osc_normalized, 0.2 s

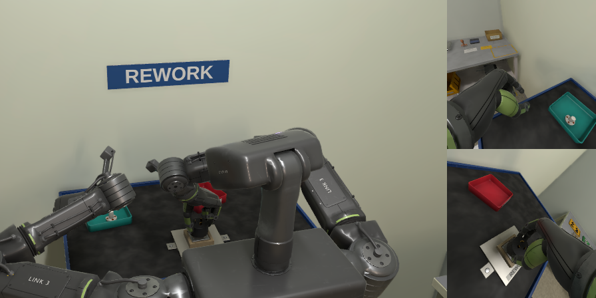R 463 -5 60, 0 0 -100, 44 -90 0, 39, tips 16 18 124, 24 73 125, 6 72 125, -10 41 58, -22 41 53. L 479 303 127, 61 -10 -79, -17 -99 0, 13, tips 15 -27 124, 15 -66 126, 6 -44 74, -10 -40 66, -22 -39 60. Base. Camera -625 340 867, 84 -31 -45, -32 -95 6

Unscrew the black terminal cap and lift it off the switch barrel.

[-0.004, 0.001, 0.000, -0.011, 0.011, 0.636, 0.48, 0.000, 0.000, 0.000, 0.000, 0.000, 0.000, 0.000, 0.000, 0.000, 0.000, 0.004, -0.009, -0.002, 0.005, -0.011, 0.000, 0.000, 0.000, 0.000, 0.000, 0.000, 0.73, 0.000, 0.000, 0.000, 0.000, 0.000, 0.000, 0.000, 0.000, 0.000, 0.000, 0.000, 0.000, 0.000, 0.000, 0.000, 0.000, 0.000, 0.000]
